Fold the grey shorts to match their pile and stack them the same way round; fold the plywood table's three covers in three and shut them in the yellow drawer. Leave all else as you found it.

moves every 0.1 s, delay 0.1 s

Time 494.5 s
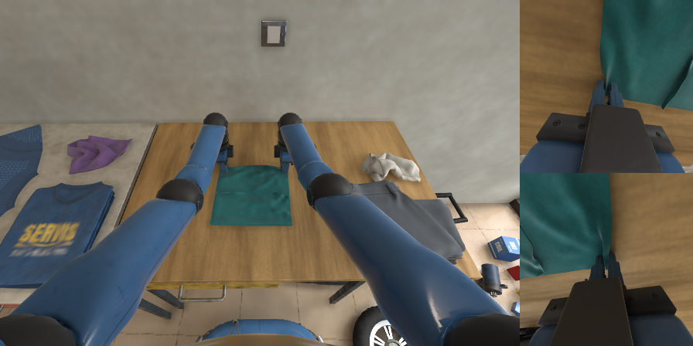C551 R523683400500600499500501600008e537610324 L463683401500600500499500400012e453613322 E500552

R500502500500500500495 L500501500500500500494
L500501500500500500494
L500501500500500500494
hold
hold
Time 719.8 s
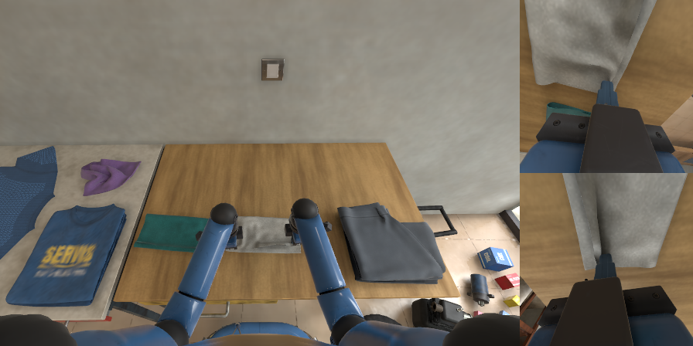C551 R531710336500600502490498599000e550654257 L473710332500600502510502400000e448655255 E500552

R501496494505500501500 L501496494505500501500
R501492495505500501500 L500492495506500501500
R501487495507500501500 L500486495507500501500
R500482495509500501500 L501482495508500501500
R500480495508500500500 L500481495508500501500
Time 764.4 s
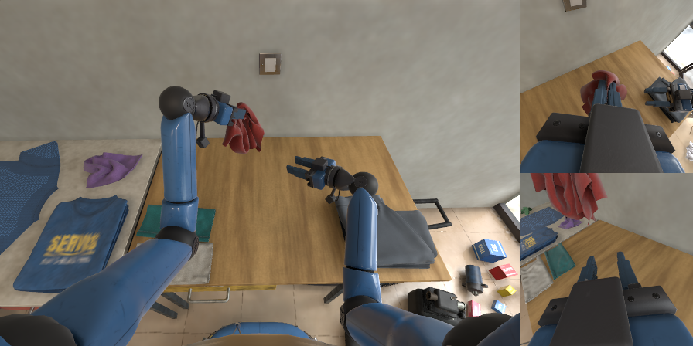C551 R525648380424529559561500579039e556652270 L485610397552558563577500436006e449634304 E500552

R499499501501500501500 L501500500
R499499500
hold
hold
hold
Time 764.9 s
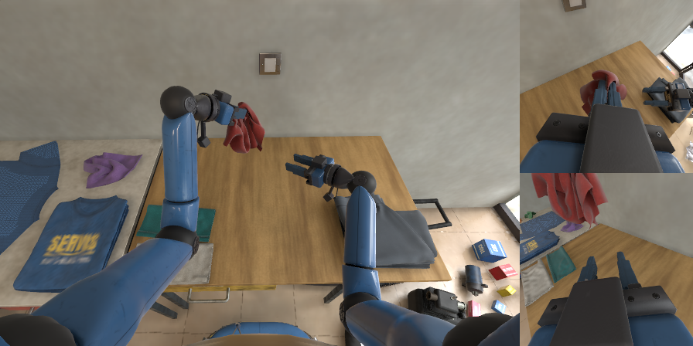C551 R524648381424527559561500579039e556652270 L485610397552558563577500436006e450634304 E500552

hold
hold
L500500499
hold
L500499499
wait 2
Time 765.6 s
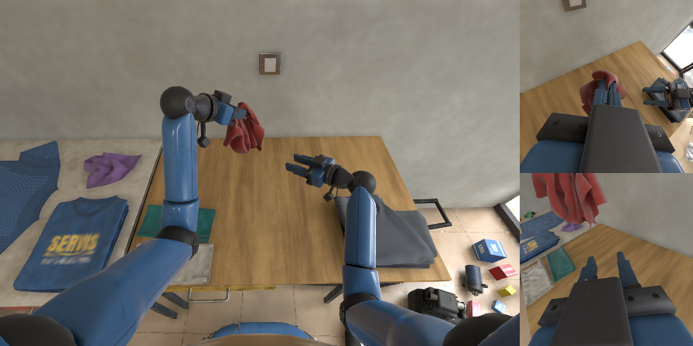C551 R524648381424527559561500579039e556652270 L485610396552558563577500436006e450634304 E500552

hold
hold
hold
hold
hold
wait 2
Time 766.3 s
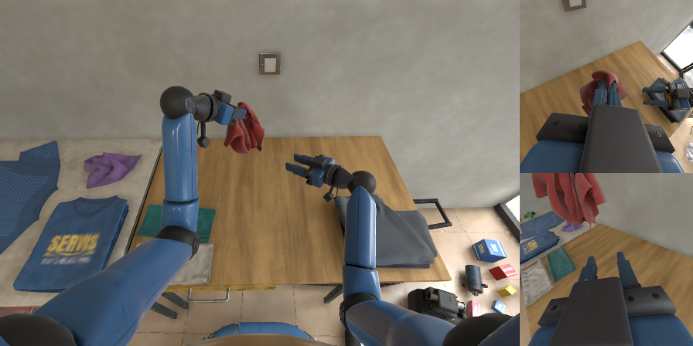C551 R524648381424527559561500579039e556652270 L485610396552558563577500436006e450634304 E500552

hold
hold
hold
hold
hold
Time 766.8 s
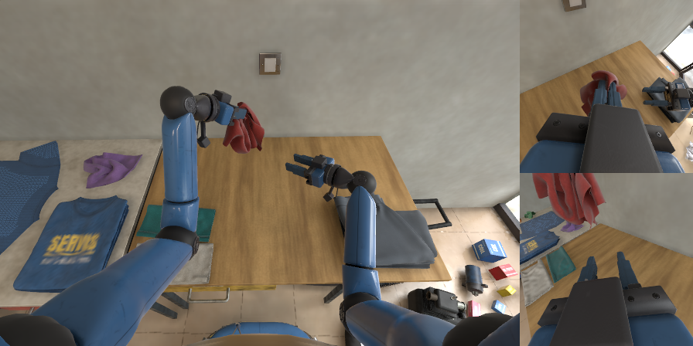C551 R524648381424527559561500579039e556652270 L485610396552558563577500436006e450634304 E500552

hold
hold
hold
hold
hold
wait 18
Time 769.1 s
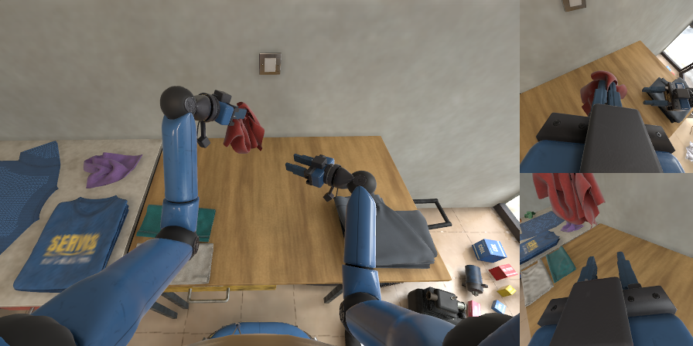C551 R524648381424527559561500579039e556652270 L485610396552558563577500436006e450634304 E500552

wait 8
R499500501
R497501502500499501500
R495502503501499502500
R493503504502499503500
R491504505503498504500
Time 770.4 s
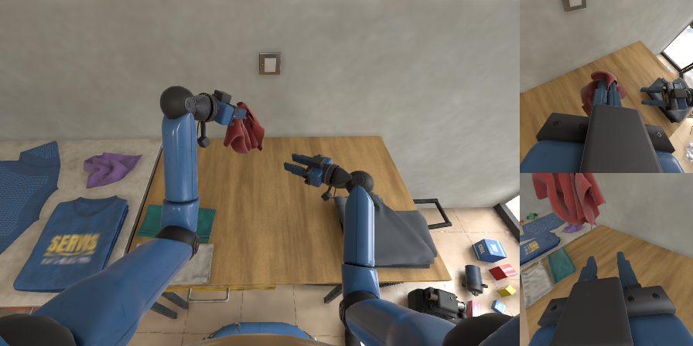C551 R522649382422524558560501580039e556652271 L485610396552558563577500436006e450634304 E500552

R489505505503498504500
R488505506503499504500
R488506507503498504500
R487506507503498505500
R487505507504498505497
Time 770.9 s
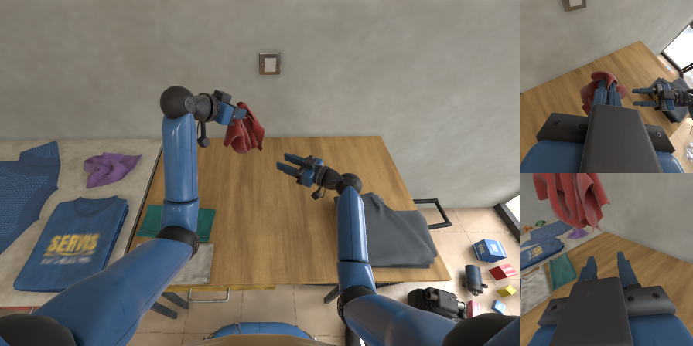C551 R515652386419514556557501582039e555651274 L485610396552558563577500436006e450634304 E500552

R488505506503498504497
R489505506503499504500
R491505505503499503500
R492504504502499503500
R494502503501499502500
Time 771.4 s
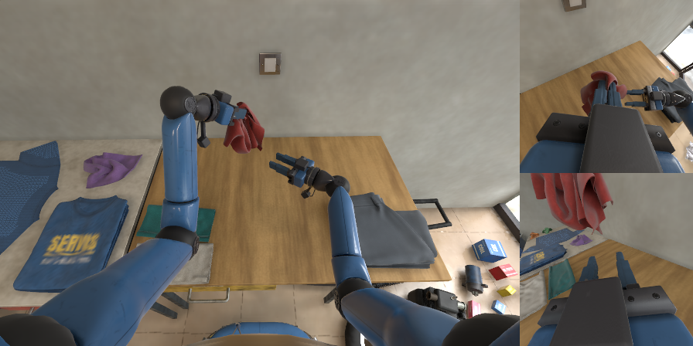C551 R509655389416505554554500584036e554650278 L485610396552558563577500436006e450634304 E500552

R497501502501499501500
R499500501
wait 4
R500500499
hold
hold
hold
R496499501501500501500
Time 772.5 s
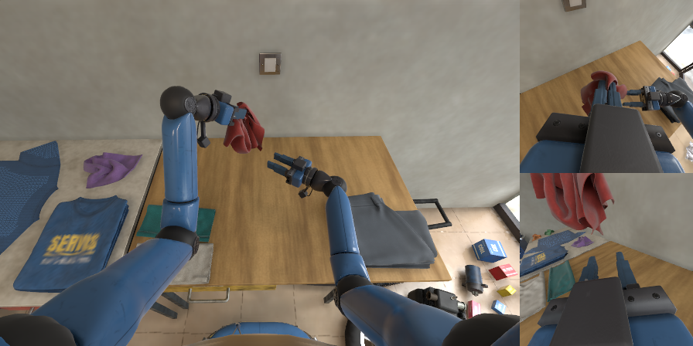C551 R508655390416504554554500584036e554649278 L485610396552558563577500436006e450634304 E500552

R491498504502500503497
R485497507502501504500
R481496510503501505500
R478496511504501506500
R477496512504501506497
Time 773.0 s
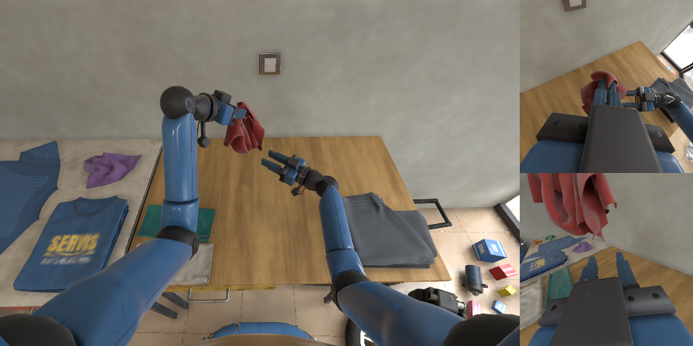C551 R502654393416497554554500584033e552648281 L485610396552558563577500436006e450634304 E500552

R479496511503501504500
R482496510502501503500
R485497508
R487497507
R488498506
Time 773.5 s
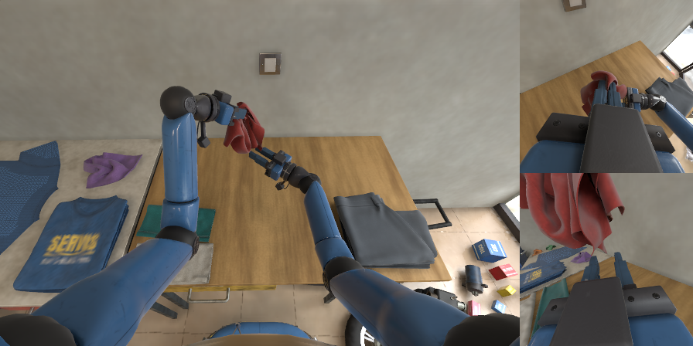C551 R491652399417488555555500583030e548645288 L485610396552558563577500436006e450634304 E500552

R489498507
R489499507
R489498507
R491498506
R492498506
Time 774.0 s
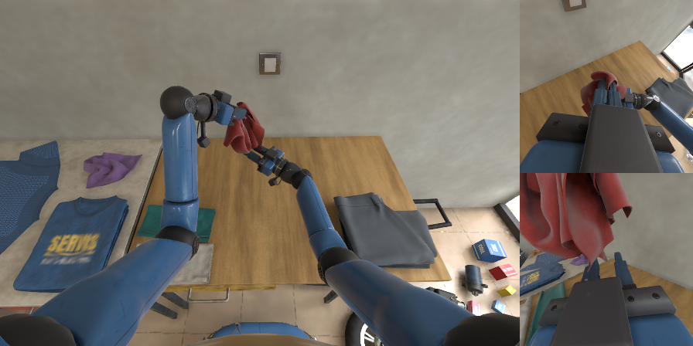C551 R485651403417488555555500583030e545642293 L485610396552558563577500436006e450634304 E500552

R493498505
R494499503
R496499503
R498499502
R499499500
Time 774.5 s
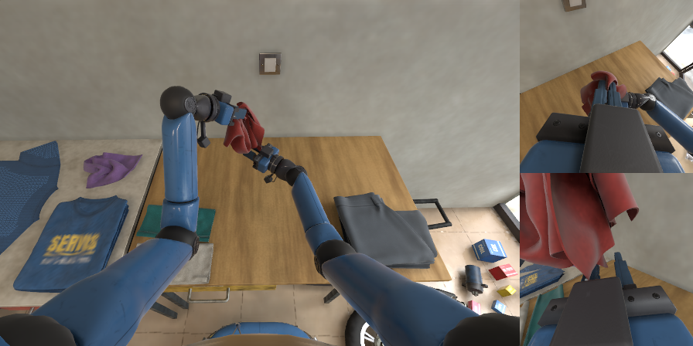C551 R481651406417488555556500583030e543639297 L485610396552558563577500436006e450634304 E500552

hold
hold
hold
R500500500
hold
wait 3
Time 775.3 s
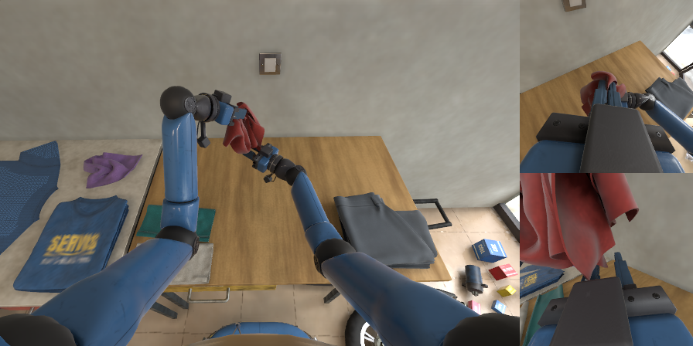C551 R481651406417488555556500583030e543639297 L485610396552558563577500436006e450634304 E500552

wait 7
R500500499500500500492
hold
R500499500
hold
hold
hold
R500500500500500500493
hold
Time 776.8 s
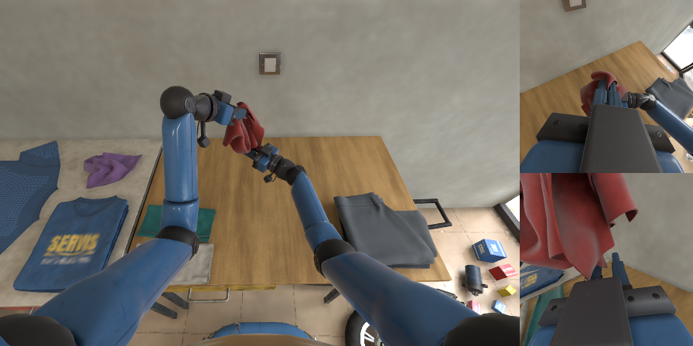C551 R481651406417488555556500583016e543639297 L485610396552558563577500436006e450634304 E500552

hold
R500499499500500500494
hold
R500500499500500500497
hold
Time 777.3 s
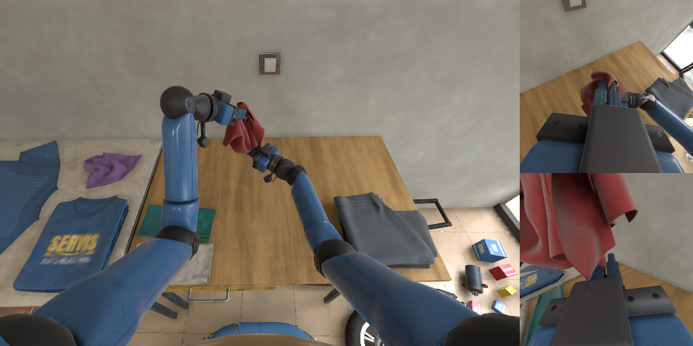C551 R481651406417488555556500583006e543639297 L485610396552558563577500436006e450634304 E500552

R500500500
hold
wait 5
R501499500501499499500
R503498500501499497500
R506497500502500494500 L499500500
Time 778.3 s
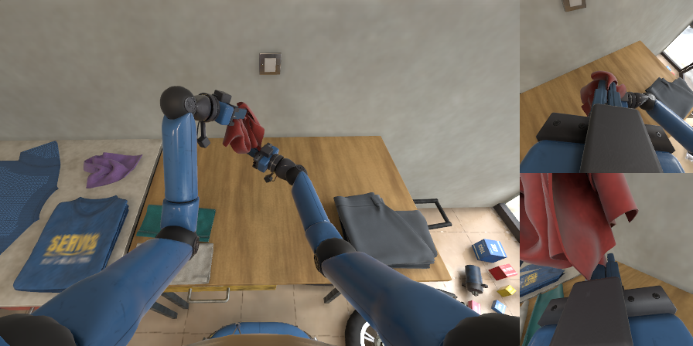C551 R481650406417489554555498584006e544639297 L485610396552558563577500436006e450634304 E500552

R509496500503500492500
R511495501504500490500 L498501499
R512493501505500489500 L498501499
R513492501505499488500 L498500500
R514492501506499486500 L498500500
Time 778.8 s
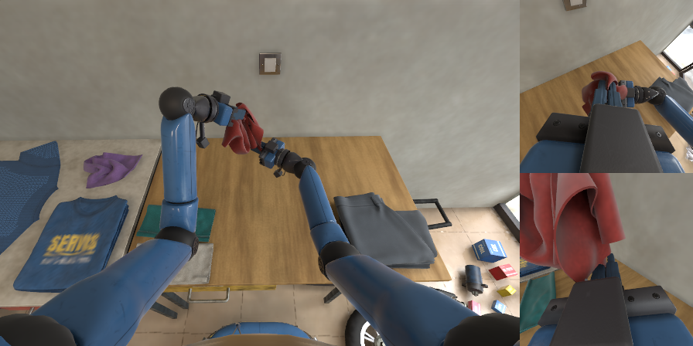C551 R487647406416501553552481583006e547640296 L484611397552558563577500436006e449634304 E500552

R515491501506499485500 L497501499
R515491500506499485500 L497501499
R515491500506500486500 L497501500
R514491500506500486500 L497501500
R513490500506499486490 L497501499
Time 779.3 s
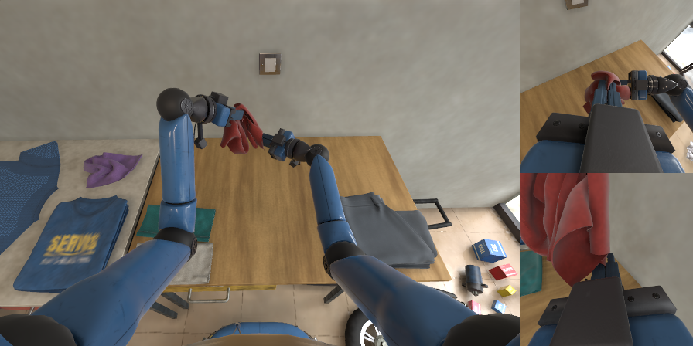C551 R496643407418519554543457580006e549640296 L483611397552558563577500436006e448634304 E500552

R512490500505499487500 L497501499
R511489499505500488500 L496501500
R510487499505500489500 L496501500
R510485499505499488500 L497501499
R511483498505499487500 L497501499
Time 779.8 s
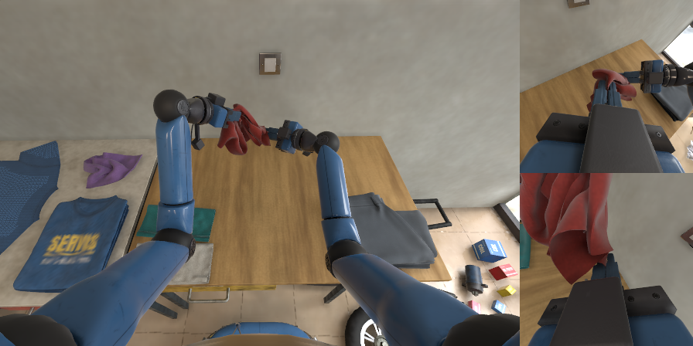C551 R502636406423532556530441575006e550640297 L481612396552558563577500436006e447635303 E500552

R511481498505500487500 L497501500
R511480498505499487500 L497501500
R510479498505499487500 L497501500
R510479498506499487500 L497501500
R509480498505499487500 L497501499
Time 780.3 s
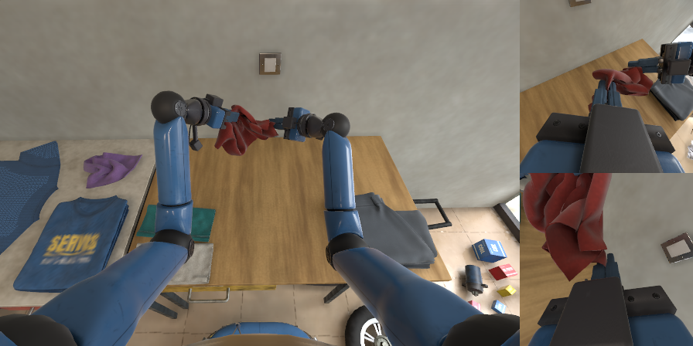C551 R508625405433545559512428568005e550637301 L479613396552558563577500436006e446635303 E500552

R509480498505500488500 L497501499
R508481498505500490500 L498501500
R507483499504500491500 L498501500
R507485499503500492500
R506488499502499493500 L499500499
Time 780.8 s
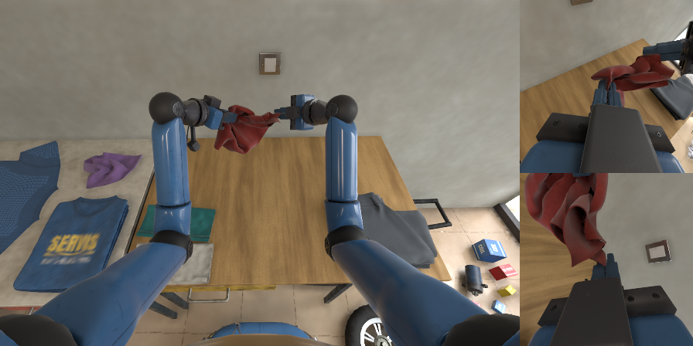C551 R513615405442552563497422562005e550634305 L478614396552558563577500436006e446635302 E500552

R504492499502499495500
R502494499501500497500
L500500500
R500498500
hold
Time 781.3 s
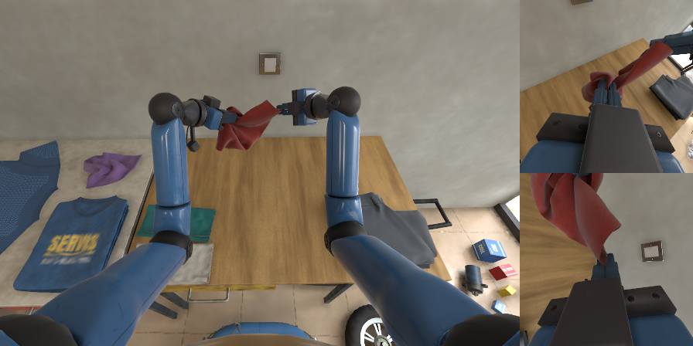C551 R514613404445554563493421561005e549632306 L478614396552558563577500436006e446636302 E500552

hold
hold
hold
hold
hold
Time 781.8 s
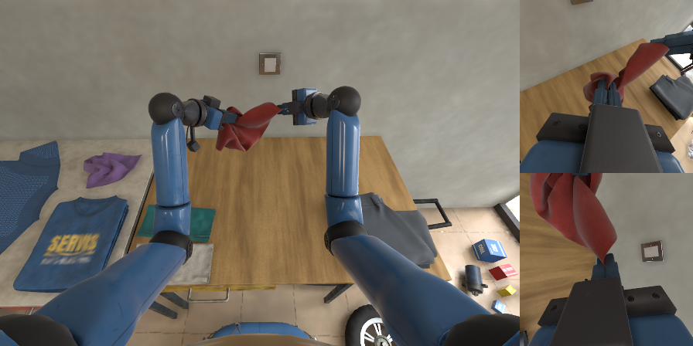C551 R514613404444554563493421561005e549632306 L478614396552558563577500436006e446636302 E500552

hold
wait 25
L500499499500500500514
L500499499500500500505
L500500500
L500500500
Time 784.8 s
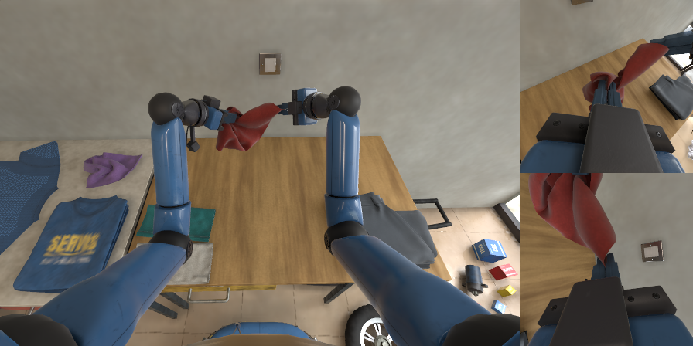C551 R514613404444554563493421561005e550632306 L478614396552558563577500436006e446636302 E500552

hold
L500499499500500500497
L500499499500500500511
L500500500
L500500500
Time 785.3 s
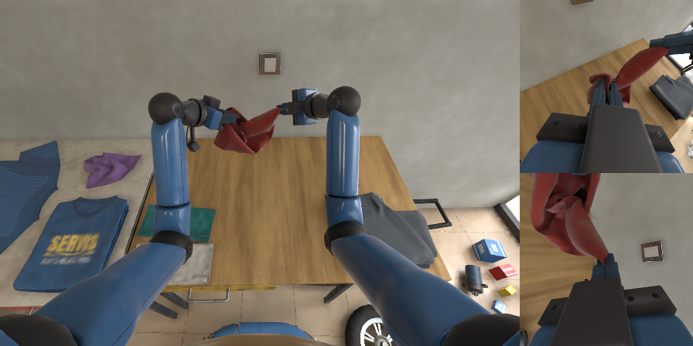C551 R514613404444554563493421561005e550632306 L478614396552558563577500436010e446636302 E500552

hold
hold
hold
L500499500500500500511
hold
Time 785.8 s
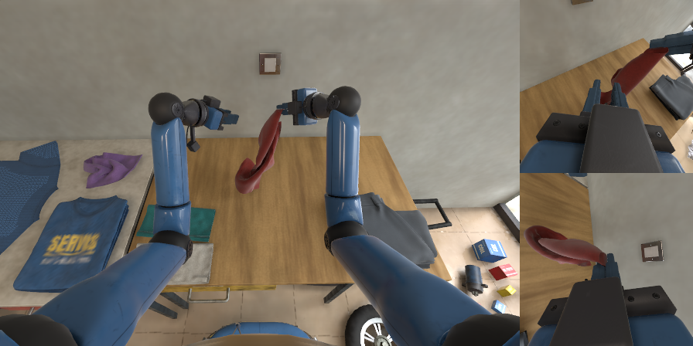C551 R514613404445554563493421561005e550632306 L478614396552558563577500436023e446636302 E500552

L500500499500500500511
hold
L500499499
L498496497
R500498500501500499500 L495493493
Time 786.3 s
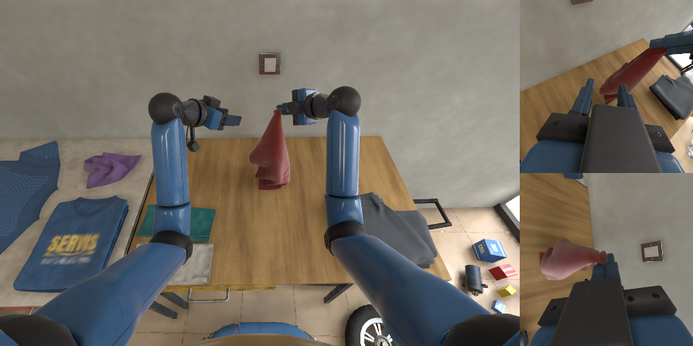C551 R514613404444554563493421561005e550632306 L478614396552558563577500436045e446636302 E500552

R500496500 L491489488
R499495499501500499500 L488485485
R499494499501500498500 L486483483
R499492500501500498500 L486484483
R499491500501500498500 L487487485
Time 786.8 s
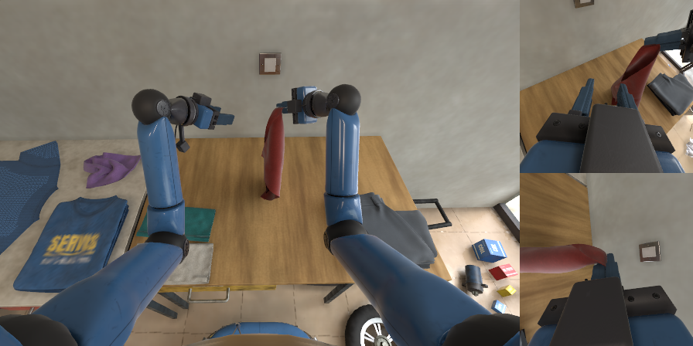C551 R514611404446554564491420560005e549632307 L472607390552558563577500436045e443635302 E500552

R500491500501500497500 L489491488
R500490501501500497500 L491498491500500499500
R499489500501500497500 L493506494501501499497
R499489500501500497500 L493512495502502498500
R500488500501500497500 L492517495502503497500
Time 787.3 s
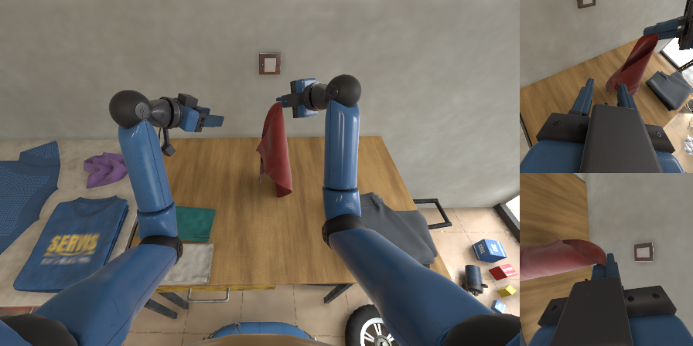C551 R513605405449556565486420558005e547628310 L466605383553556563576500435045e439638299 E500552

R499488500501499497500 L493523495503504497500
R499488500501499497500 L493527496504504497500
R500488501501500497500 L494530496504505496500
R500489501502500497500 L494531496504505496500
R499489500502500497500 L494533496504505495500
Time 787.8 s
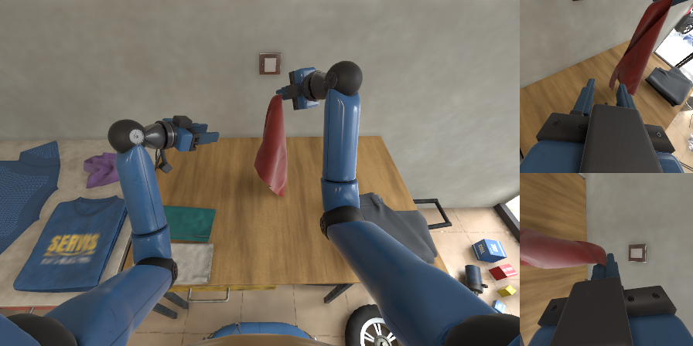C551 R513599405451557566482420557005e547625313 L463618381561549562571499430042e437644288 E500552

R499489500501500497500 L494534496504505495497
R499490500501500497500 L494534497504505496500
R499490500501500497500 L495532498504505496496
R500491500501500497500 L495530498504505496500
R500493500501500498500 L496528498503504496500
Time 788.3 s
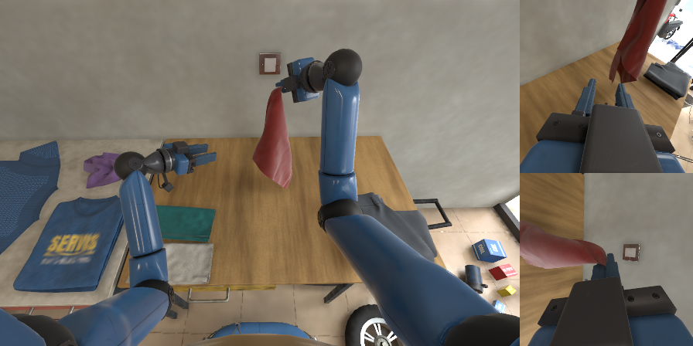C551 R513593405455558568477419554005e545621317 L459638380572538558563499422038e436650275 E500552

R500494500501500499500 L497524498503503497500
R500494500501500499500 L498519498503503498500
R500495500 L498513499502502498500
R500497500500500499500 L499508499501501499497
L500504499500501500497
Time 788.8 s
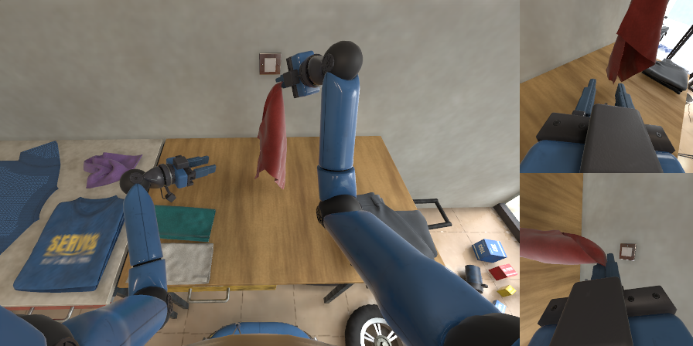C551 R513590406456558568475419553005e544620318 L458649379577531556559500419038e436651272 E500552

L500501500
hold
L500499500500500500497
hold
hold
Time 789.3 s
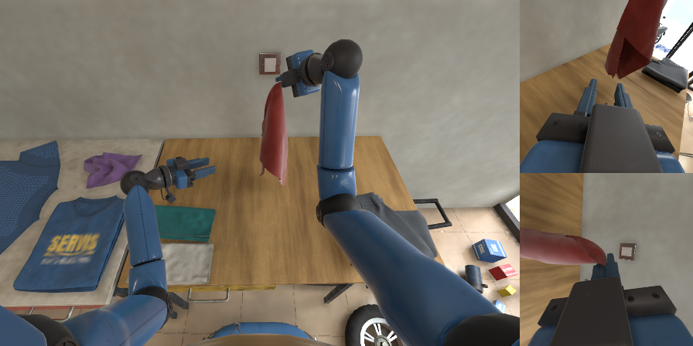C551 R513590406457559568475419553005e544619318 L458650379577531555558500418035e436651272 E500552

L500500499
hold
hold
hold
hold
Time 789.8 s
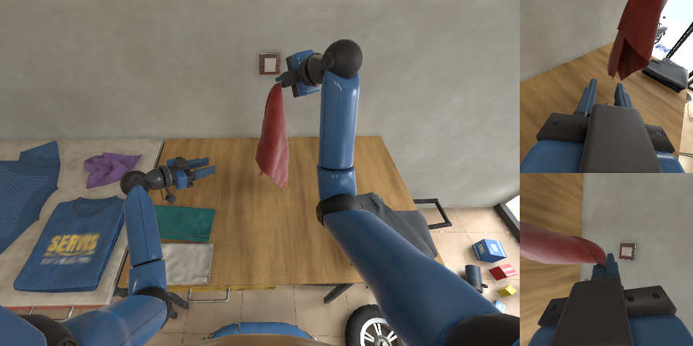C551 R513590406457559568475419553005e544619318 L458650379577531555558500418035e436651272 E500552

hold
hold
hold
hold
hold
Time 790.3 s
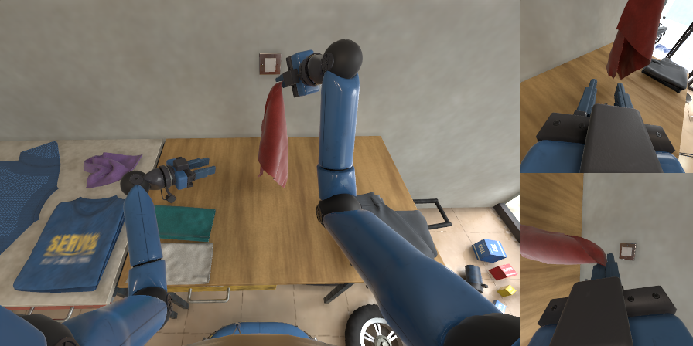C551 R513590406457559568475419553005e544619318 L458650379577531555558500418035e436651272 E500552

hold
hold
hold
hold
hold
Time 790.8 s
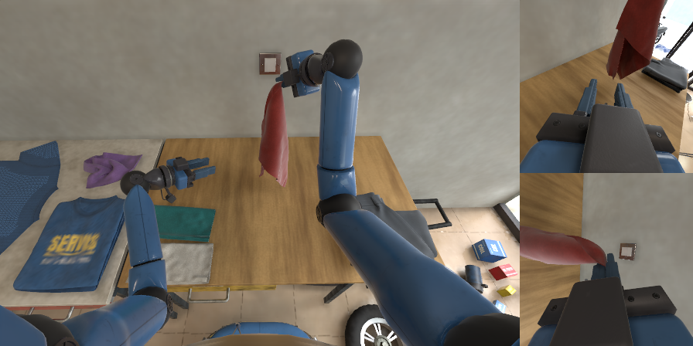C551 R513590406457559568475419553005e544619318 L458650379577531555558500418035e436651272 E500552

hold
hold
hold
hold
hold
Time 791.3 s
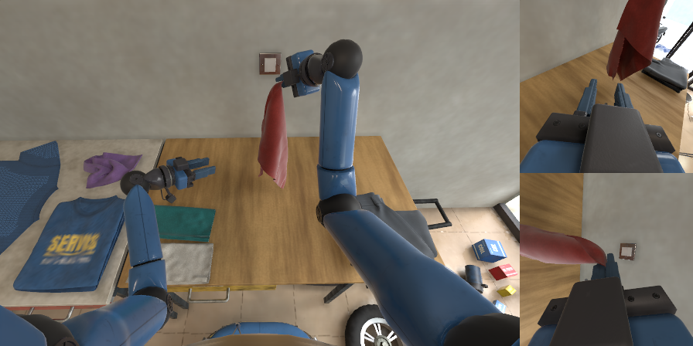C551 R513590406457559568475419553005e544619318 L458650379577531555558500418035e436651272 E500552

hold
hold
hold
hold
hold
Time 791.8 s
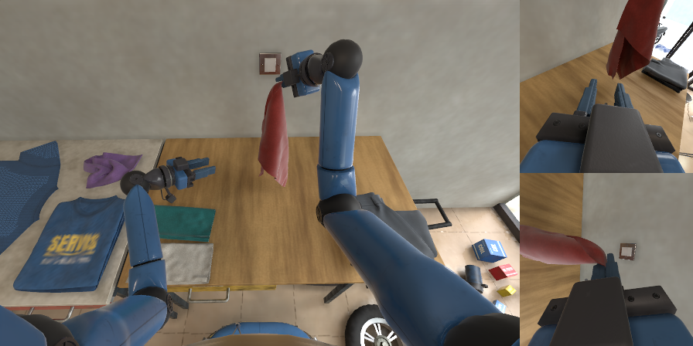C551 R513590406457559568475419553005e544619318 L458650379577531555558500418035e436651272 E500552

hold
hold
hold
hold
hold
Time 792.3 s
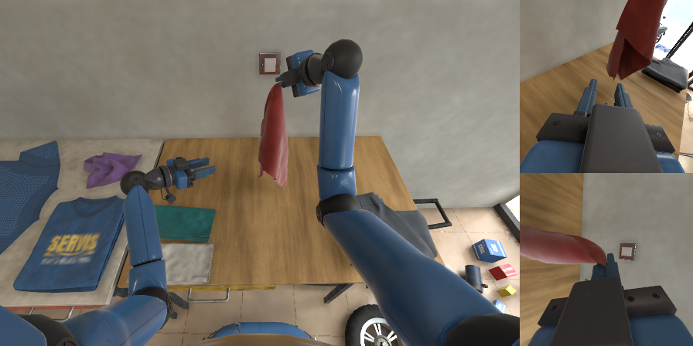C551 R513590406457559568475419553005e544619318 L458650379577531555558500418035e436651272 E500552

hold
hold
hold
hold
hold
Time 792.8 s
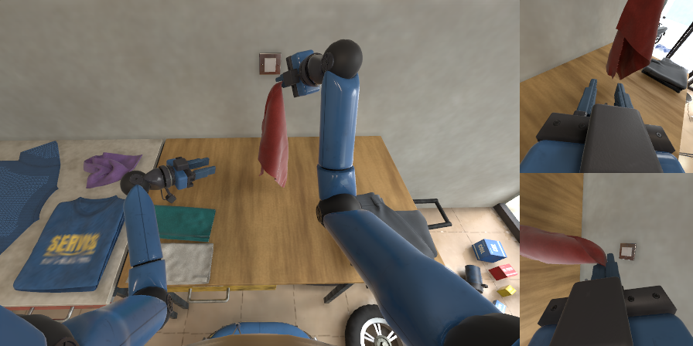C551 R513590406457559568475419553005e544619318 L458650379577531555558500418035e436651272 E500552

hold
hold
hold
hold
hold
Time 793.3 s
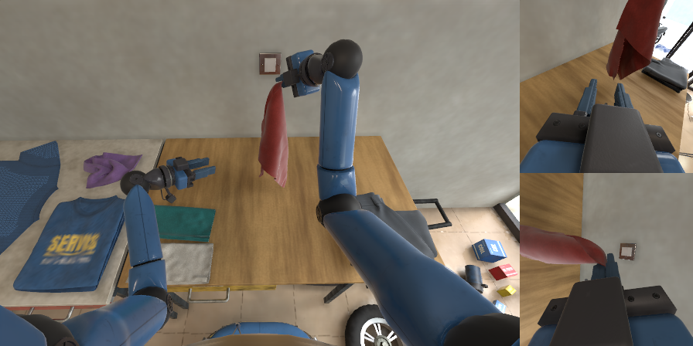C551 R513590406457559568474419553005e544619318 L458650379577531555558500419035e436651272 E500552

hold
hold
hold
hold
hold
hold
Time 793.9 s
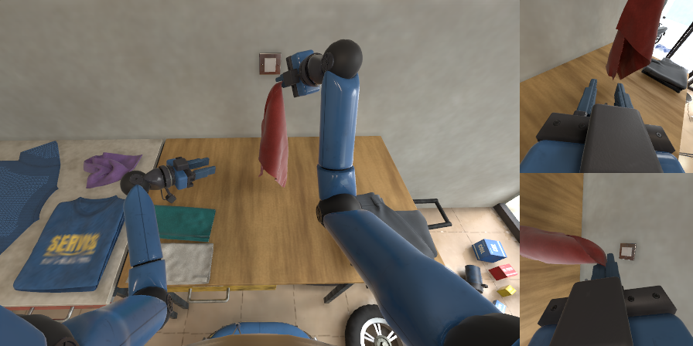C551 R513590406457559568475419553005e544619318 L458650379577531555558500418035e436651272 E500552

hold
hold
hold
hold
hold
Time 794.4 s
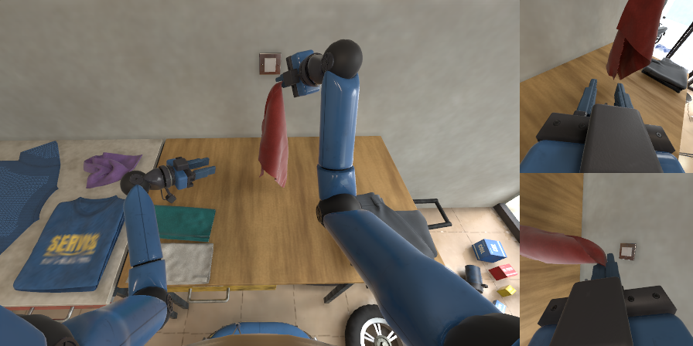C551 R513590406457559568475419553005e544619318 L458650379577531555558500418035e436651272 E500552

hold
hold
hold
hold
hold
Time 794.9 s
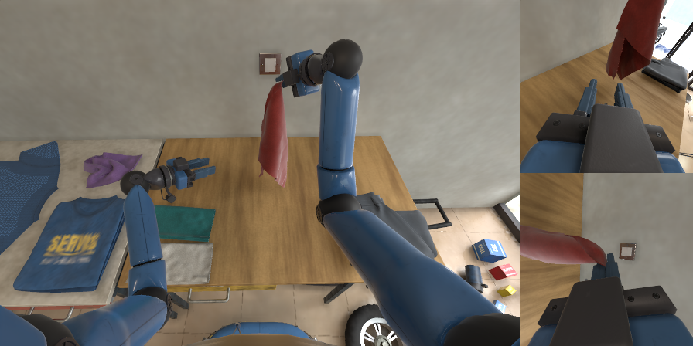C551 R513590406457559568475419553005e544619318 L458650379577531555558500418035e436651272 E500552

hold
hold
hold
hold
hold
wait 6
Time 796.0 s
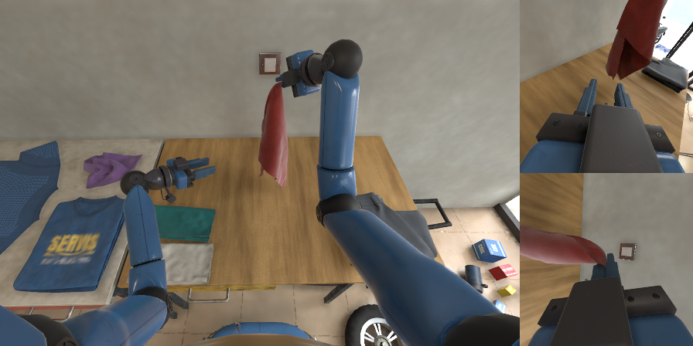C551 R513590406457559568475419553005e544619318 L458650379577531555558500418035e436651272 E500552

hold
R500502501
R501505504
R502508507
R502512509
R502516511
R503518513
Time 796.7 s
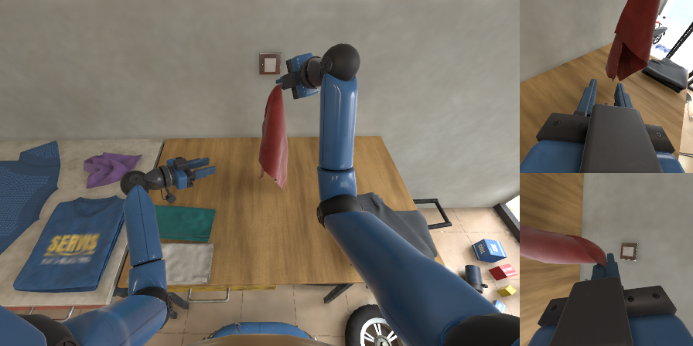C551 R513594409457559568474420554005e544620317 L458650379577531555558500419035e436651272 E500552

R503519513
R503520512
R502521511
R502521510
R501520507
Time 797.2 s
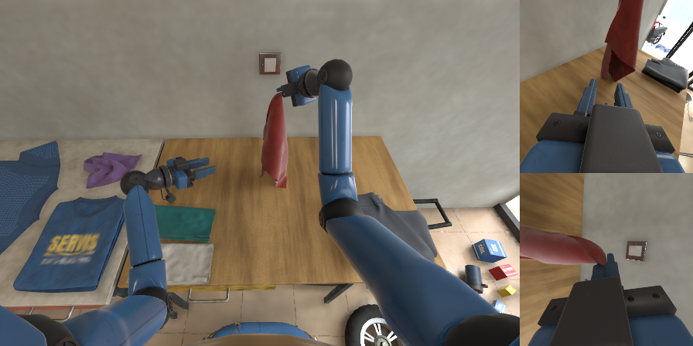C551 R515607416457559568474419554005e546623315 L458650379577531555558500419035e436651272 E500552

R501519504
R501519500 L500500499
R500518496 L501501498
R500519492 L502503497
R500521489 L503504496499501501500
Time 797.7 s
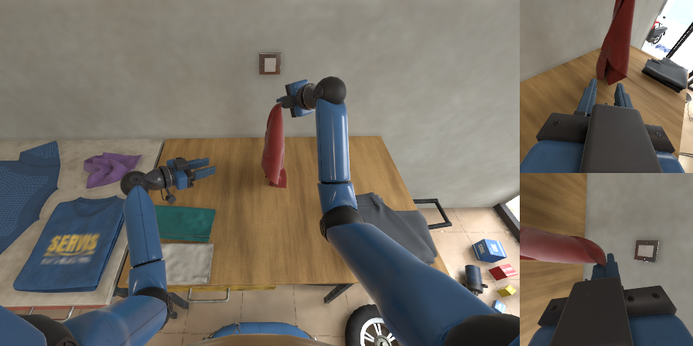C551 R515618417457559568474419553005e547629310 L458651378577531555558500419035e436651271 E500552

R500521487 L503505494
R500520486 L504507493499501501500
R500518484 L505509492499501501500
R500515483 L505509492499501502500
R500511484 L506510491500501502500
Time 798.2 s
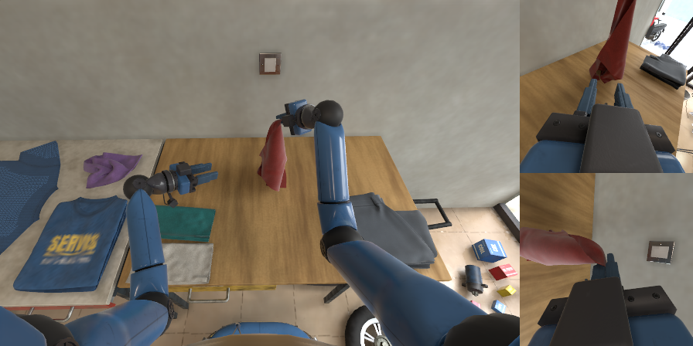C551 R515629409457559568475419553005e547637300 L460655375578534553556500417035e438652268 E500552

R500507485 L507511490499502502500
R499503484500499500500 L507512489499502502500
R499500483499498500500 L506512489499502502500
R499500482499498499500 L507512489
R499500480499497499500 L507512489499501502500
